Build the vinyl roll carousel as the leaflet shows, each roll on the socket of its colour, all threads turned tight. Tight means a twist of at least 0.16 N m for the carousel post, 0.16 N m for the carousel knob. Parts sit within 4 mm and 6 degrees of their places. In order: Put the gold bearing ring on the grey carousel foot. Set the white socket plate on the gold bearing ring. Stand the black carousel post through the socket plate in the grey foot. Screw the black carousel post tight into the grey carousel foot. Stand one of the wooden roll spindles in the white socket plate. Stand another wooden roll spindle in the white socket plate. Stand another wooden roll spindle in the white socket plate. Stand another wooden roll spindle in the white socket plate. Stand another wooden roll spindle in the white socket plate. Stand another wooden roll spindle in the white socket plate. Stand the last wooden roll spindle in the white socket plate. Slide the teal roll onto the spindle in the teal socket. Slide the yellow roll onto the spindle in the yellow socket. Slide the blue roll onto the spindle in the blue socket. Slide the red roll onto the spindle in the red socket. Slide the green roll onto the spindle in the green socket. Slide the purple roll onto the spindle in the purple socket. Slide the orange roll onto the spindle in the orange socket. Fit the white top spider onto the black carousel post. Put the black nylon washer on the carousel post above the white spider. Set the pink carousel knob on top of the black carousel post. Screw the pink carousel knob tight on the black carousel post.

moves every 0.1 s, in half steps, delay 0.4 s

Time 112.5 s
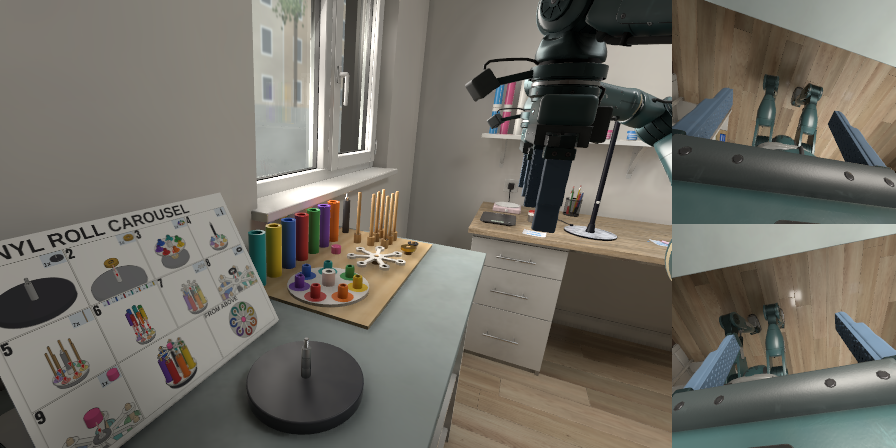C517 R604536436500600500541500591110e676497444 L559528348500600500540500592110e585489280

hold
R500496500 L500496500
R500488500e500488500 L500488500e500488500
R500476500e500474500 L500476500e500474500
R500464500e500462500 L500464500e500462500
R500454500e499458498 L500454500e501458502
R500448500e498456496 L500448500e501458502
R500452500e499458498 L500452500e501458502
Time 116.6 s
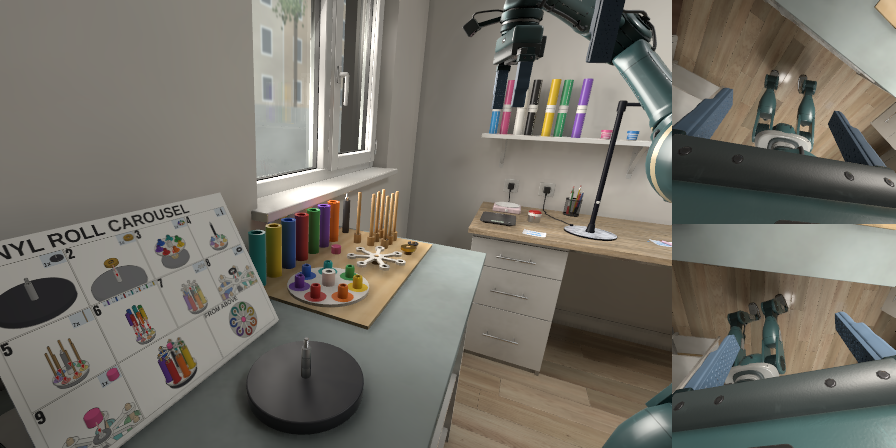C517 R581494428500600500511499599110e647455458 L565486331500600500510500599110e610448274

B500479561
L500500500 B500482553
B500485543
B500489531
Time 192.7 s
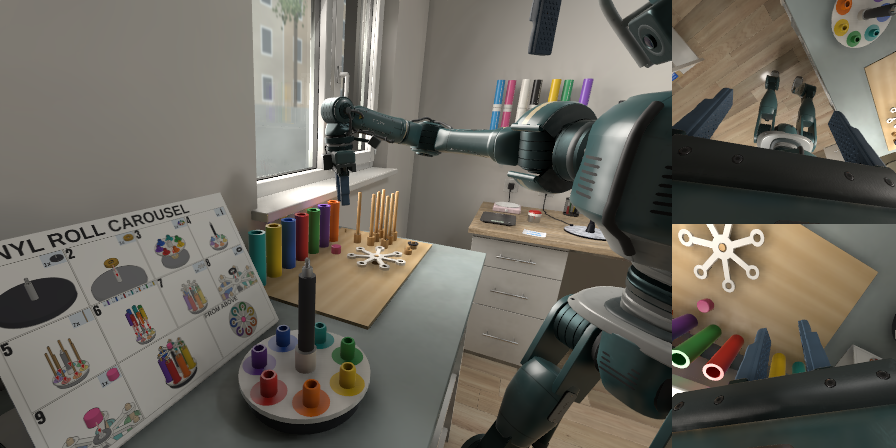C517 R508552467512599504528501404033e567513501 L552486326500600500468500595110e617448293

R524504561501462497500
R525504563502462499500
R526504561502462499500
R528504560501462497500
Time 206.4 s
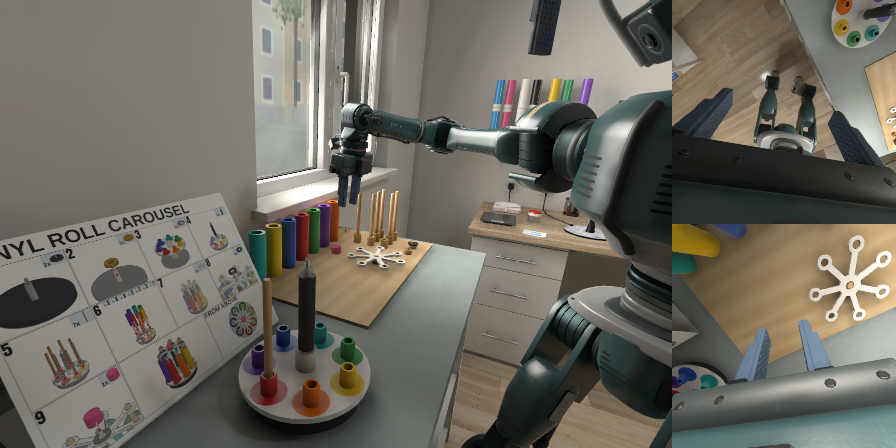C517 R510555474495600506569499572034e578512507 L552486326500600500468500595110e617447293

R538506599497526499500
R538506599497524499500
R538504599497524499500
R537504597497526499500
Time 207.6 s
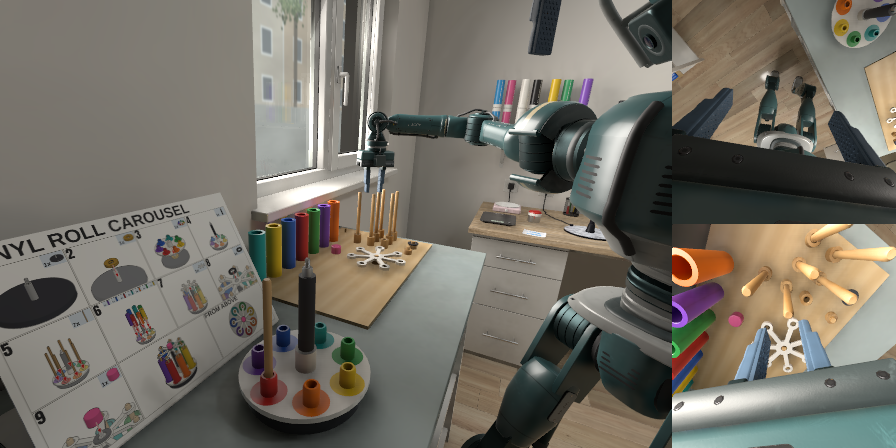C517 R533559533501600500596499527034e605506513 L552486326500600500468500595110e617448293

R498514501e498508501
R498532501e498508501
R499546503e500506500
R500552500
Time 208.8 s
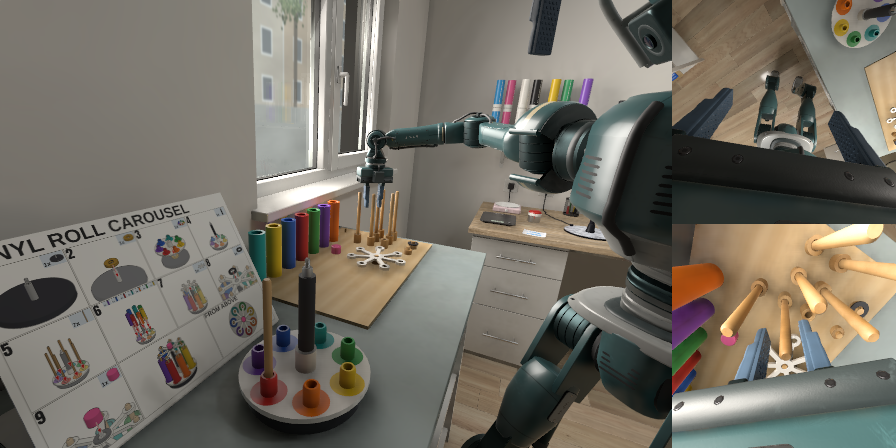C517 R533572536501600500597499525034e604507513 L552486326500600500468500595110e617448293

hold
hold
R500500500
hold
hold
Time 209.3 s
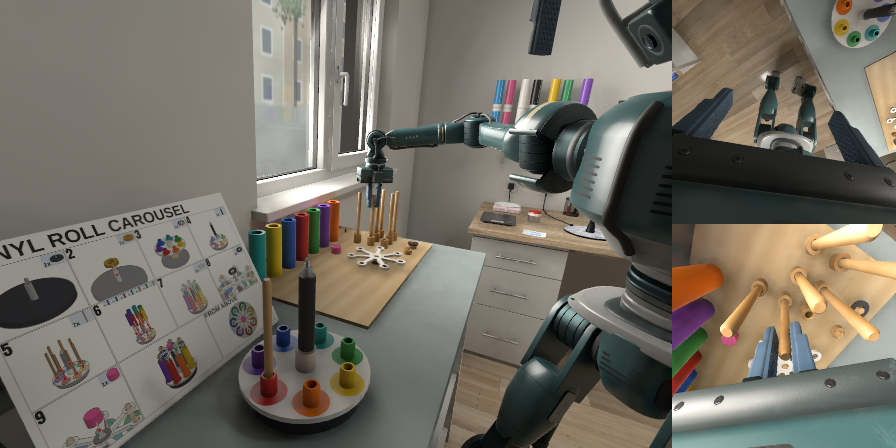C517 R533572536501600500597499524012e604507513 L552486326500600500468500595110e617448293

R500488500
R500474500
R500462500
R497456499500498500500
R481454490500494500500
R461456476500490500500
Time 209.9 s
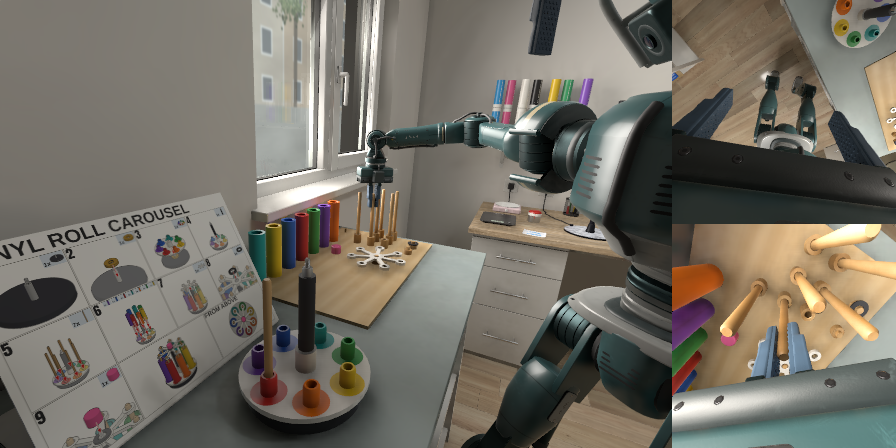C517 R533571536501600500597499524011e604507513 L552486326500600500468500595110e617448293

R441466455500484500500
R431476433500478500500
R433484416500474500500
R444488410500474500500
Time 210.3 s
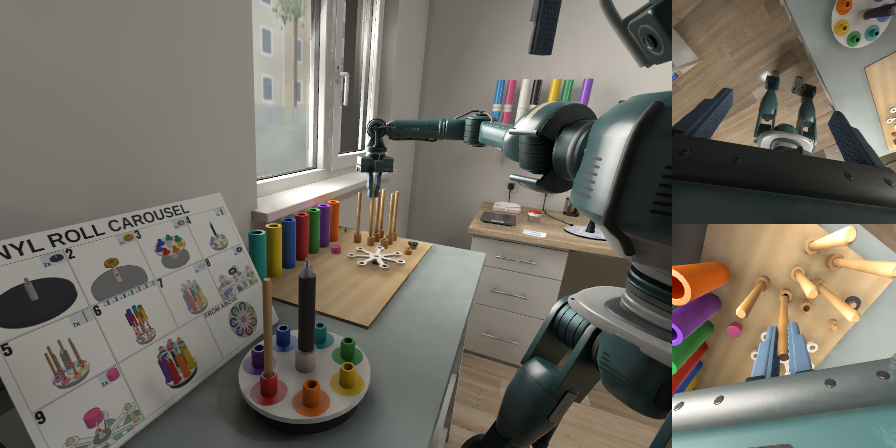C517 R532562535501600500597499526011e604506513 L552486326500600500468500595110e617448293

R454492402500476500500
R463494398500476500500
R470496394500474500500
R476498394498474501500
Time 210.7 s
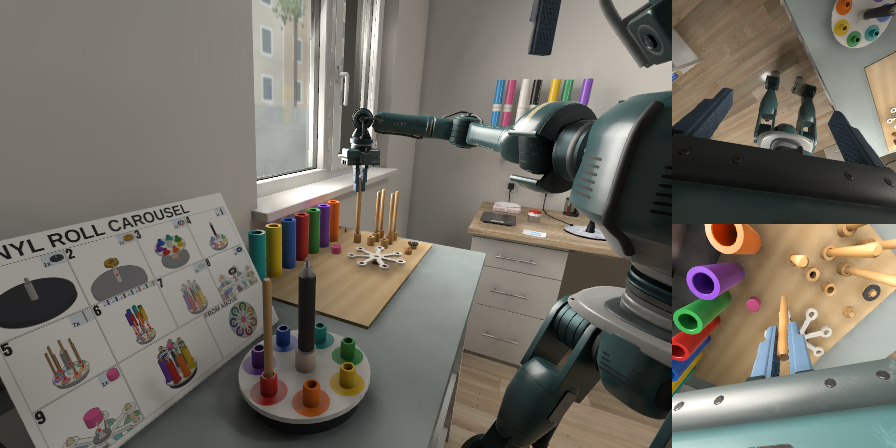C517 R517556519501600501591499542011e590509511 L552486326500600500468500595110e617448293

R482500392498476501500
R487500392500476500500
R488500391500474500500
R490498389500474500500
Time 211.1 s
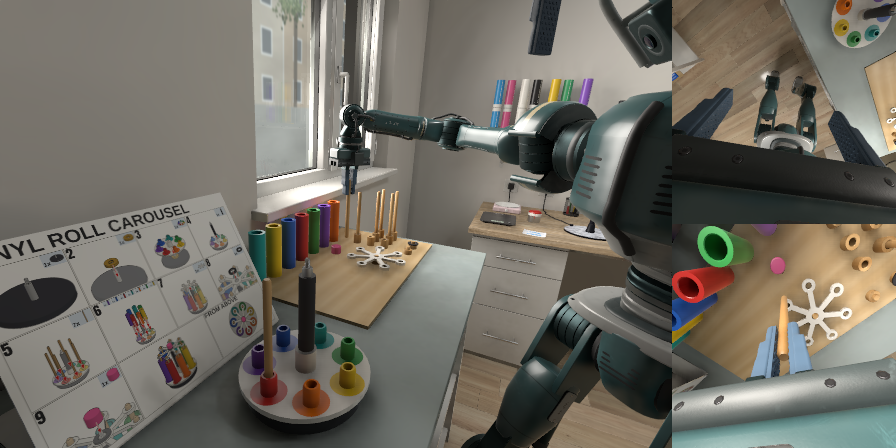C517 R510555500501600501582499557011e584510509 L552486326500600500468500595110e617448293

R492498390500476500500e448506474
R493500392497476499500e447504470
R495500391497474499500e442506464
R497500391500474500500e443512459
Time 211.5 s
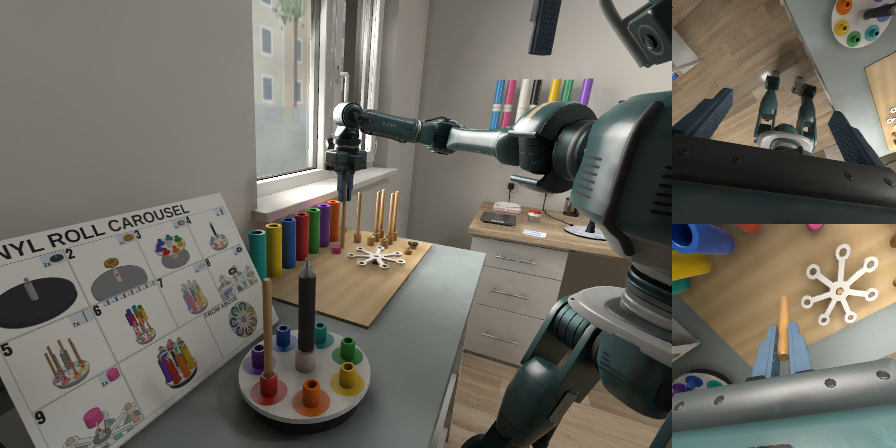C517 R507554477500600502570499571011e575513506 L552486326500600500468500595110e617448293

R496498389500474500500e441506453
R497498391500476500500e440504447
R497500393500476500500e440506439
R497500393498474501500
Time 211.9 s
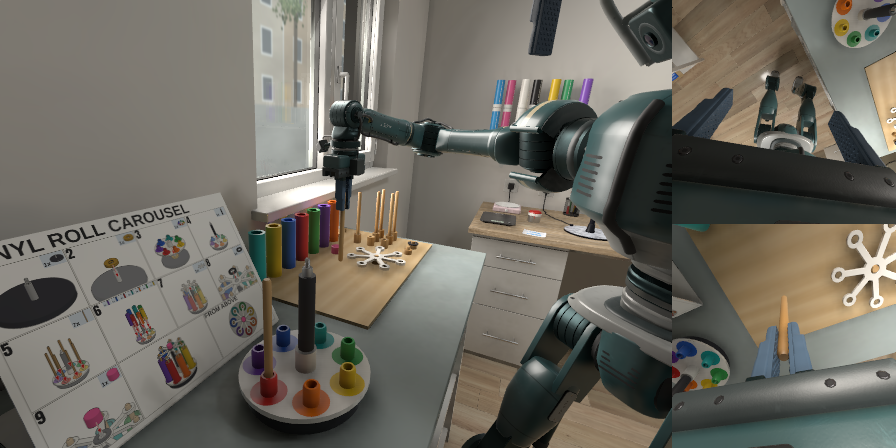C517 R506554453500600501556499583011e564514499 L552486326500600500468500595110e617447293

R498500390498474501500
R498500388500474500500
R497500391500476500500
R495498391498476501500
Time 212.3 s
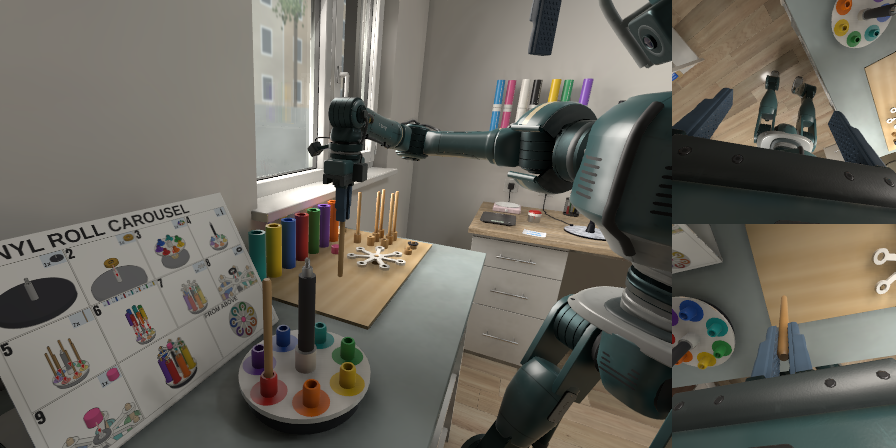C517 R505554427500600502537498593011e548516484 L552486326500600500468500595110e617448293

R492498390498474501500
R490500391500474500500
R488500391500474500500
R486500390500474500500
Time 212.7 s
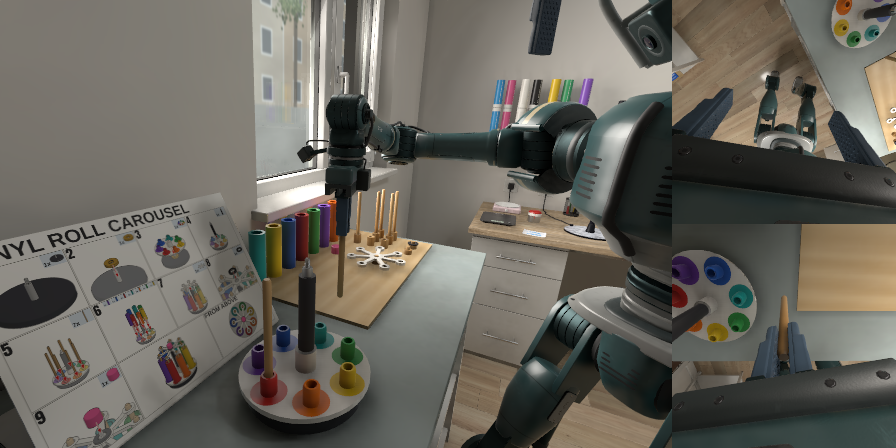C517 R505554406499600502521498598011e539517470 L552486326500600500468500595110e617448293

R481500394498476501500
R477500396498476501500
R472498404498478501500
R471498415501480502500
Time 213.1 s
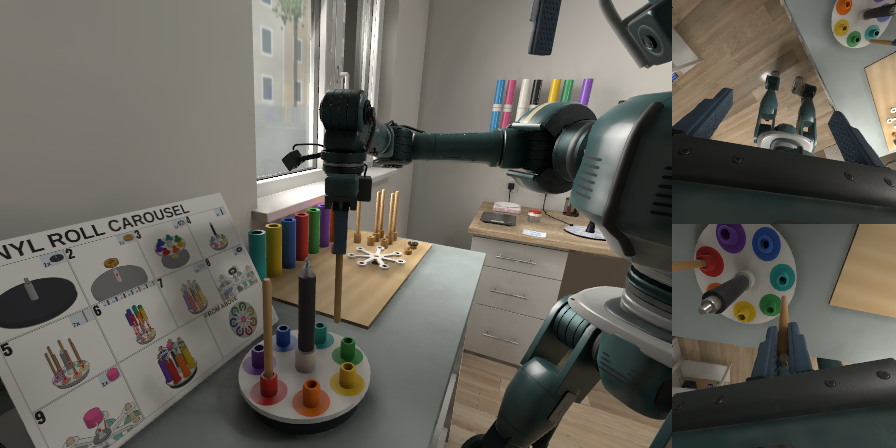C517 R503554382499600502502498600011e532516449 L552486326500600500468500595110e617448293

R476500439499484503500
R482500462498490501500
R488500483
R494500496500498500500
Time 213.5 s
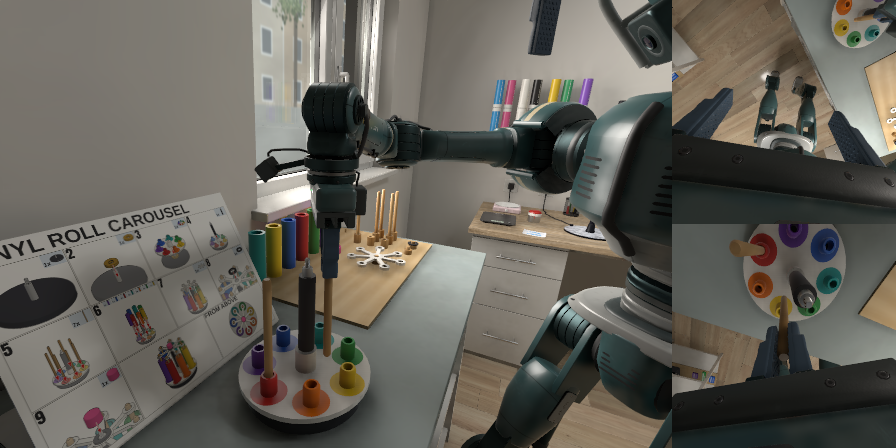C517 R498553360500600502484498599011e531513426 L552486326500600500468500595110e617448293

hold
hold
R500514500
R500528500498500501500
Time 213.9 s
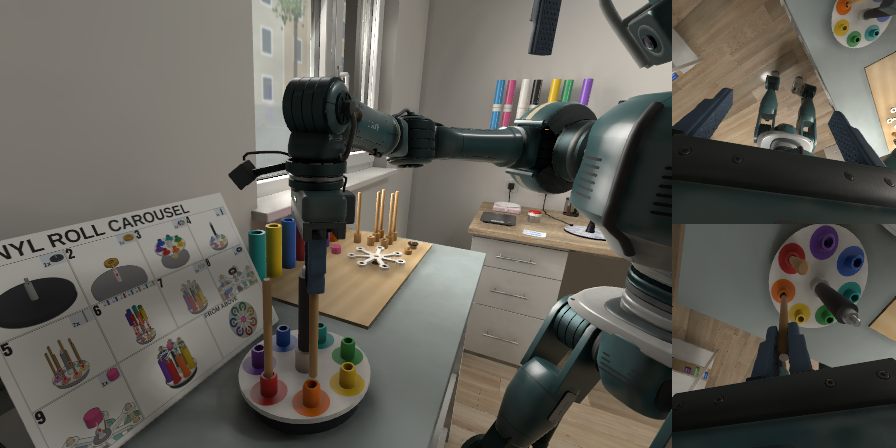C517 R494553350500600502476498597011e534511413 L552486326500600500468500595110e617448293

R501536502
R501536502
R500536500
R500528500
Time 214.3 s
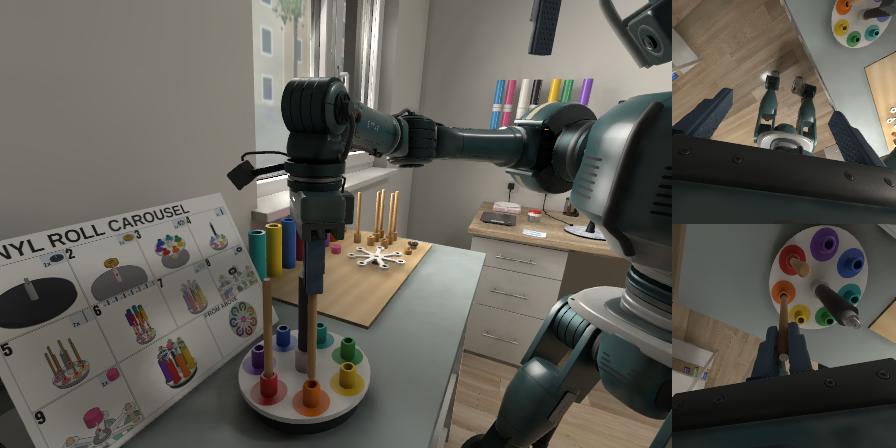C517 R494555350499600502475498597011e534512414 L552486326500600500468500595110e617448293

R500516500
hold
hold
hold
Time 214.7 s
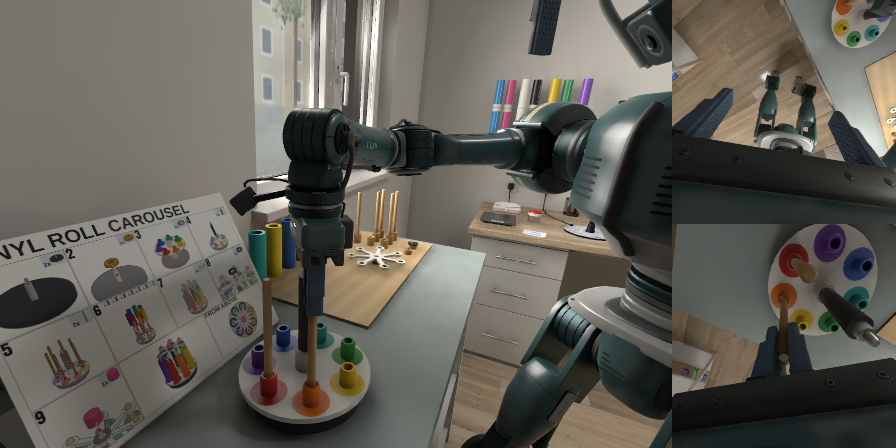C517 R494562351499600501475499597011e534516415 L552486326500600500468500595110e617448293

R498502501500500500515
hold
hold
hold
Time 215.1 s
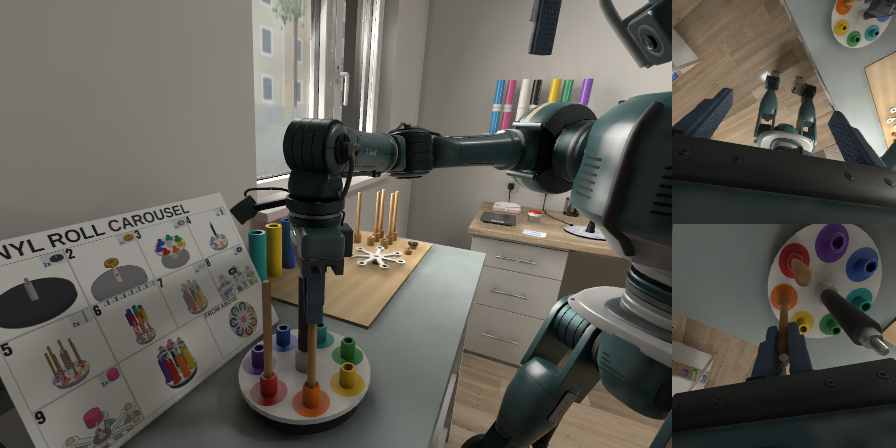C517 R494564351499600501475499597011e533516415 L552486326500600500468500595110e617448293

hold
hold
hold
hold
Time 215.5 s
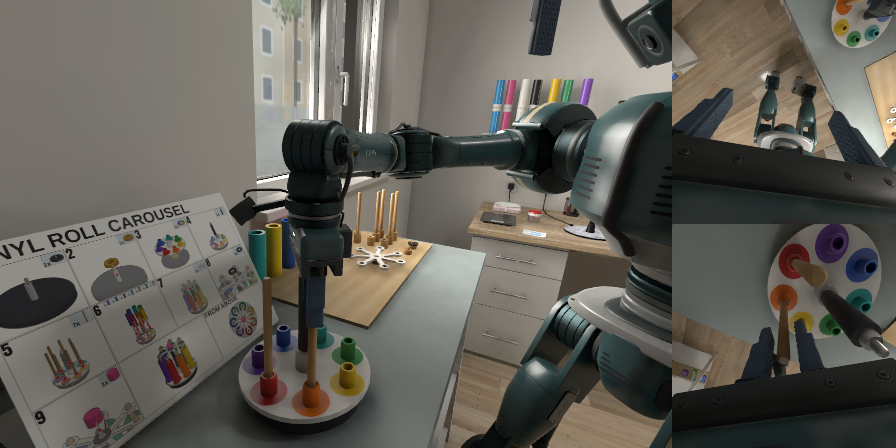C517 R494564351499600501475499597026e533517415 L552486326500600500468500595110e617448293

hold
hold
hold
hold
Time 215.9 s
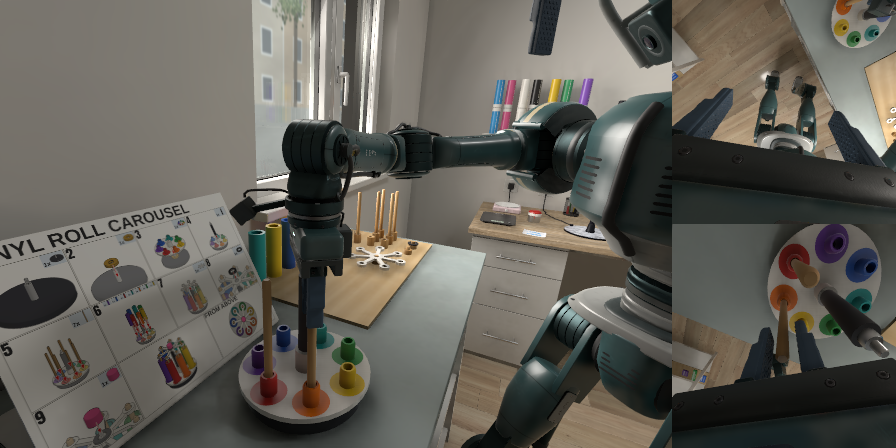C517 R494564351499600501475499597026e533517415 L552486326500600500468500595110e617448293

hold
R500486500
R500468500
R501444502
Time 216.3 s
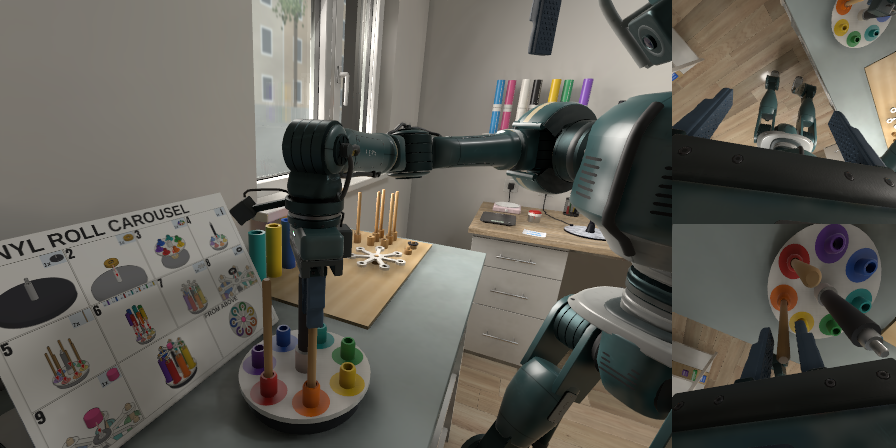C517 R494564351499600501475499597026e533517415 L552486326500600500468500595110e617448293

R500426506500502500500
R496426525501506502500
R494440547501512502500
R493466575499518503500
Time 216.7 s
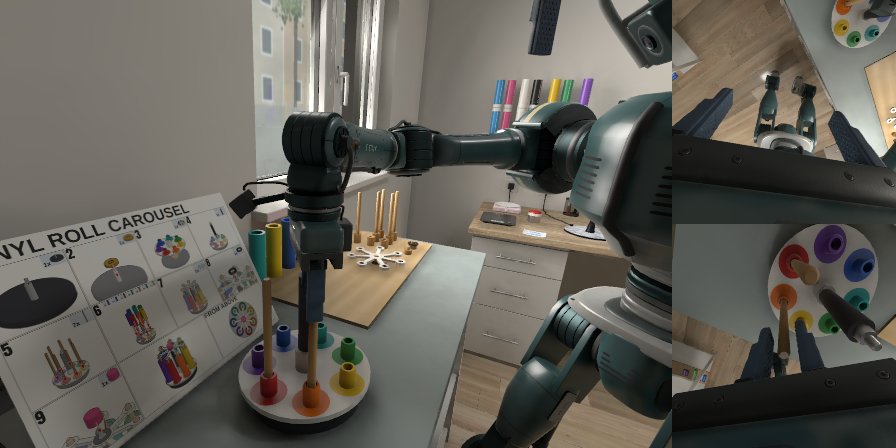C517 R494561351499600501475499597026e533515415 L552486326500600500468500595110e617448293

R492488594499522503500
R492502607501524502500
R495506608501524502500
R499508609501524502500
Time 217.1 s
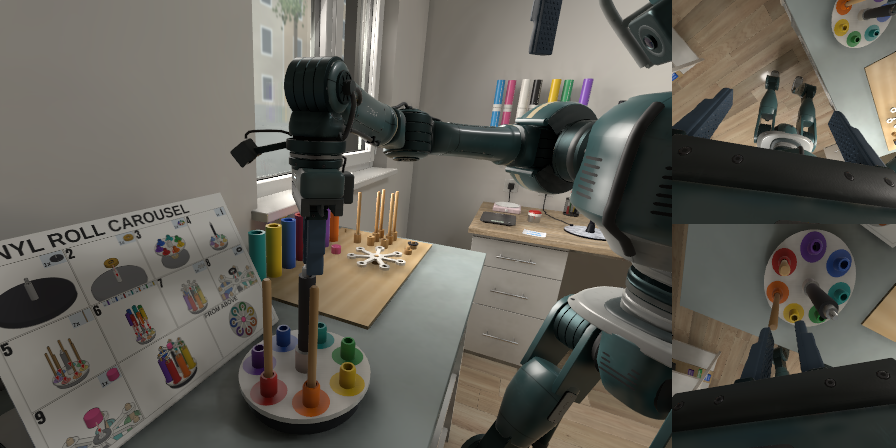C517 R494546356498600501480498598026e532508419 L552486326500600500468500595110e617448293

R499508609501524502508e515498601
R502508610501524502500e523496600
R503508609499524503500e528502594
R505510609501524502500e535510591
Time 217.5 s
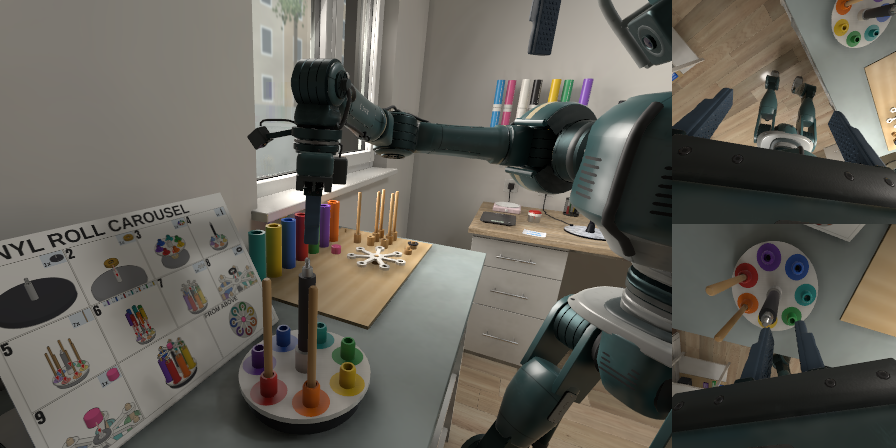C517 R492545378496600501497499600026e531510441 L552486326500600500468500595110e617448293

R506508611501524502500e540506586
R508508610501524504500
R509508607501526504500
R512506609503526501500
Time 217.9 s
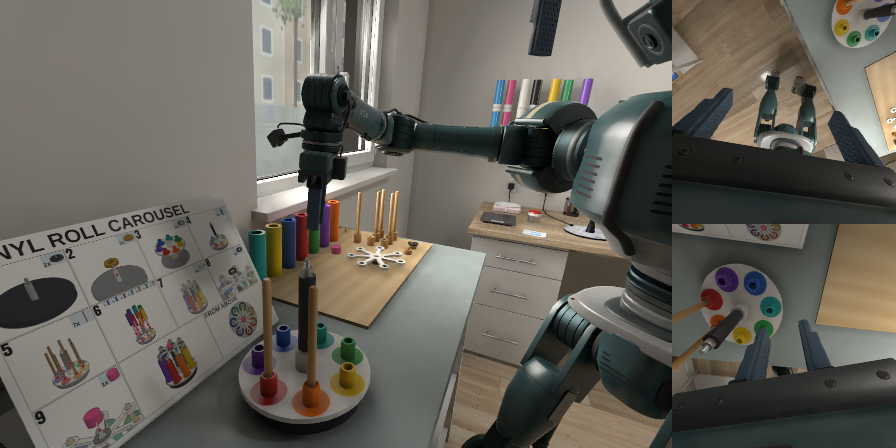C517 R492547401494600501515499599034e536510462 L552486326500600500468500595110e617448293

R512506609503524501500
R513508608501524502500
R514510610501524504500
R516508609503524503500
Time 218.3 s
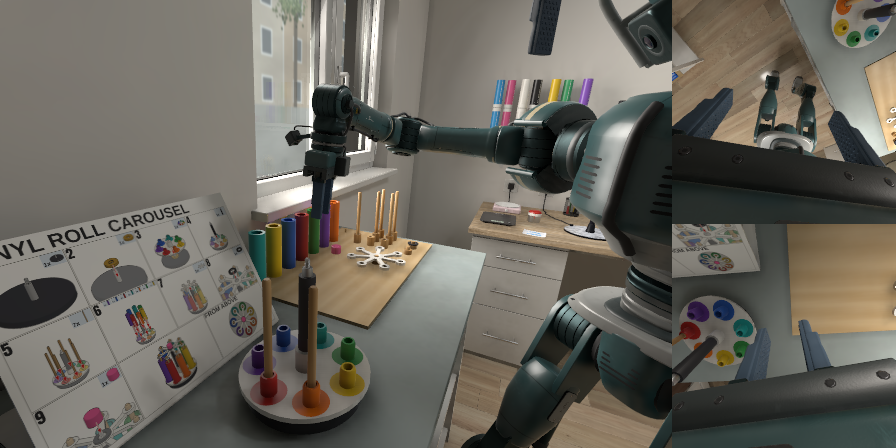C517 R494549425491600503533500594034e545512480 L552486326500600500468500595110e617448293

R517506606503524501500
R518508608503524501500
R518508608503524501500
R520508610503526503500
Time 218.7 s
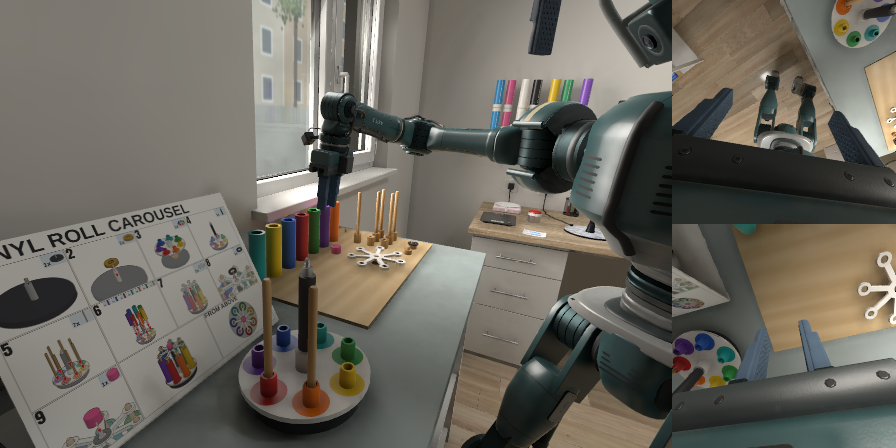C517 R497551451490599506552500586034e561512497 L552486326500600500468500595110e617448293

R522508607503524503500
R524508608503524501500
R526508608503524501500
R528508607503526503500
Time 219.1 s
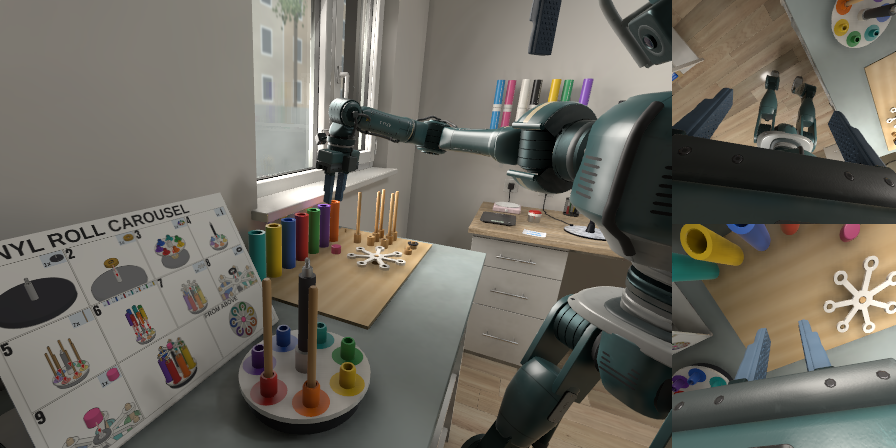C517 R500553472490599508565500576034e571512503 L552486326500600500468500595110e617448293

R528508607503526503500
R530508606503524501500
R531508604503524501500e533500509
R533508603504524501500e531504508
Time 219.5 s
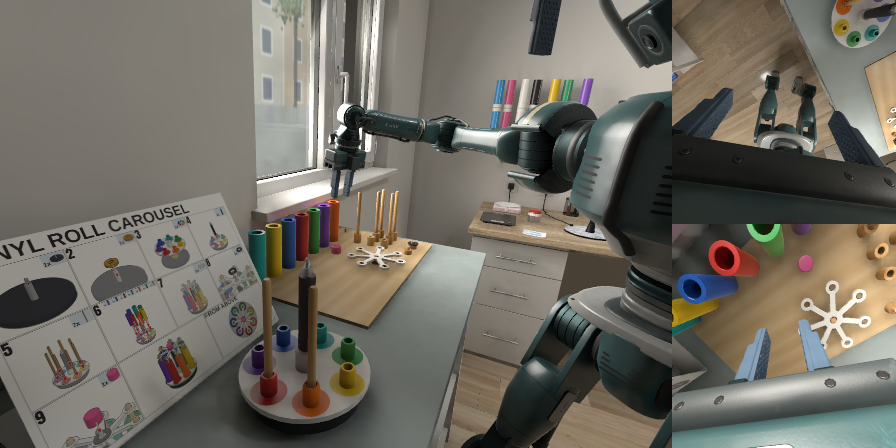C517 R505555495491599512577500563034e583511509 L552486326500600500468500595110e617448293

R537506602504524501500
R537506595503522501500
R534508583503520501500
R526504561503514501500
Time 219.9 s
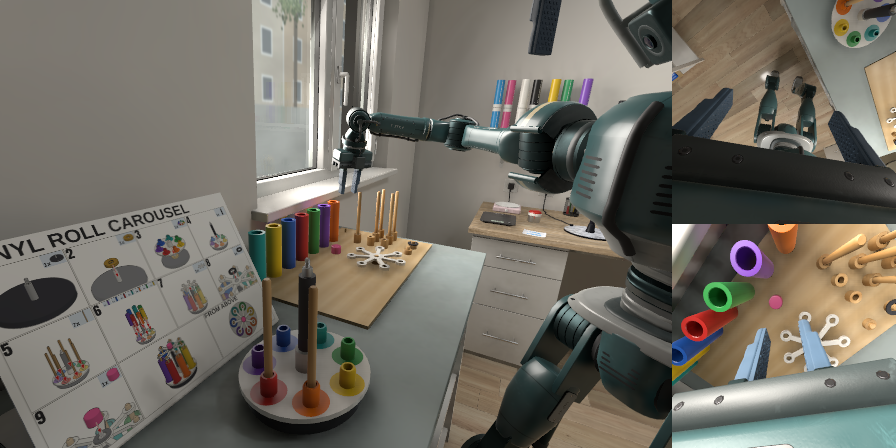C517 R512557518492599515588500548034e591510511 L552486326500600500468500595110e617448293

R516502539503510501500
R509502518
hold
R500500500
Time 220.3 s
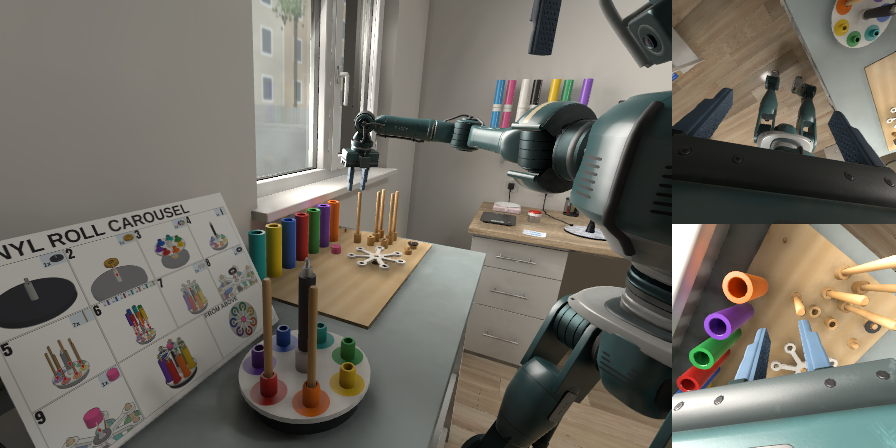C517 R520558540494598518595500531034e597510512 L552486326500600500468500595110e617448293

hold
R500502500
R501516497501500497500
R503532497
